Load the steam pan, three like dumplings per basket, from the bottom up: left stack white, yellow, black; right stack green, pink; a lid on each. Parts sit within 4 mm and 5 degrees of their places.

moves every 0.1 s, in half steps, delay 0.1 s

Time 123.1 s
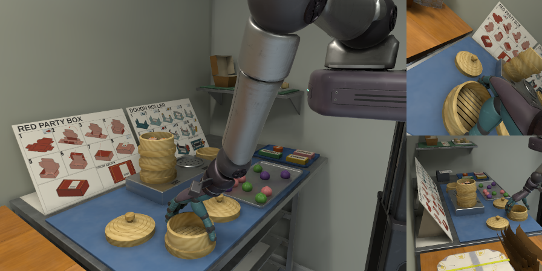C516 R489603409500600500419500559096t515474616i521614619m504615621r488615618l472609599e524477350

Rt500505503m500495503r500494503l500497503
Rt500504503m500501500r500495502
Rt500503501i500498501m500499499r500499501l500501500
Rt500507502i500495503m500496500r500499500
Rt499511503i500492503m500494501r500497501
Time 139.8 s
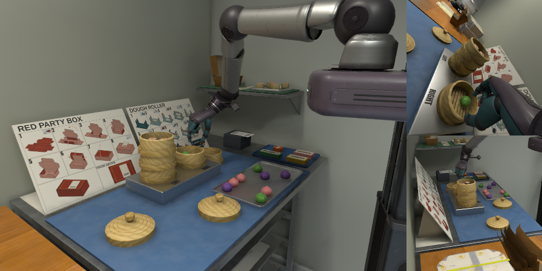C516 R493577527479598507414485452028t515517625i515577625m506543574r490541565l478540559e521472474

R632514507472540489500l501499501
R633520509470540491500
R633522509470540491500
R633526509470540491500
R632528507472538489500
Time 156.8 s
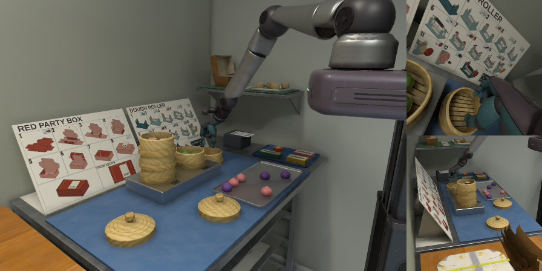C516 R503591557501600500438501578029t515517624i515577626m506544574r490540566l479539559e555468495

hold
hold
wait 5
Ri500501500
Rt500493501i500510499m500501506r500500502
Rt500475499i501529495m498515526r499501514l500499507
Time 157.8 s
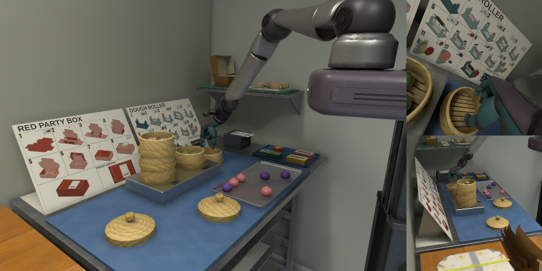C516 R503592558500600500437500578029t515516624i515578626m506544574r490540566l479539559e557471497

Rt500459491i504540489m497550540r496527543l498508531
Rt499461486i505536486m498571528r495569543l494545544
Rt499473484i504522488m500564506r497585518l489580519
Ri502512491m501536494r501560494l491572493
Rt501495494m501518493l497536482
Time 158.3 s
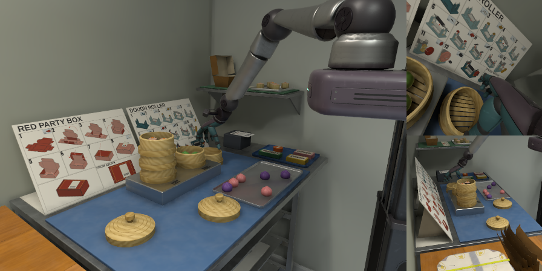C516 R503592558500600500437500578096t514467610i520626610m504619613r486616612l470602602e557471497

Rt501498497r501508495l502510491
R501502496t501503504i500496504m500497504r500498503l504498502
R501516496m500496504r500497503l503497503
R501532496t500504504m500495504r500496504l501496504
R501544499t500505503i500495504m500495504r500496504l500496504
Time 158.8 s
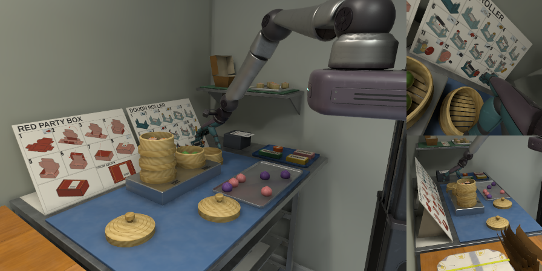C516 R503593557500600500437500578096t515467610i521626610m504626612r487626608l471619591e557471497

R501546499i501495504m500495504r500496504
R501542499t500503502i501495504m500495504r500495504l500496504
R503532497t500502502i500495504m500495504r500494504l501495504
R501520499t500502502i500495504m500495504r500494504l501495504
Rt500503502i500495504m500495504r500494504l500496503
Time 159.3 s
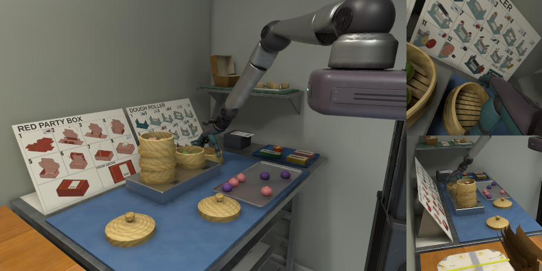C516 R503602557500600499437500578096t515473614i521619616m504619618r487619614l472612597e557480497

Rt500504502i500494504m500494503r500495503l500496503
Rt500505502i500493504m500494503r500495503l500493505
Rt500505503i500497501m500494503r500495503
Rt500502501m500495502r500495503
Ri500495503m500499500r500493502
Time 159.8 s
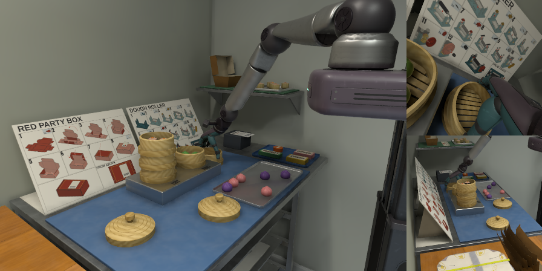C516 R503603558500600500437500578096t515478618i521613621m504610624r487611620l472603603e557481497

Rt500507502i500492503m500498499r500495501
Rt499511504i500489504m500497500
R501500496t499514505i499489504m500496501
Rt499512504m500495501r500497501
Rt499510502i499488504m500494501r501496501
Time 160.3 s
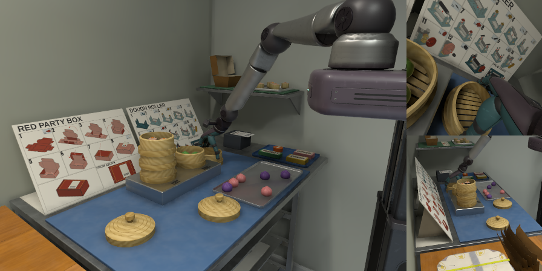C516 R503603557500600500437500578096t516481620i521613621m504611623r487607621l472602603e557481497

Rt498509502m500493501
Rt497508502r501498501
R501498499r501495502
R501488499r501497501
R501470499
R500442497
